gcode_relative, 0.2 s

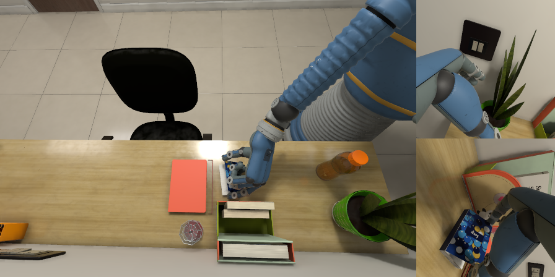R 920 -224 71, 56 -43 -71, 62 78 1, 82, tips 27 3 198, 27 150 199, 11 71 112, -18 65 100. L 533 135 350, 71 -21 -67, -36 -93 -8, 154, tips 26 17 196, 37 -167 199, 7 -168 200, -22 -169 194. Camera 1067 -156 807, -24 -30 -92, -72 69 -3

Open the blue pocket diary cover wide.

T1 G91 G1 X-9.4 Y8.0 Z10.0 A0.0 B0.0 C0.0 S78.0
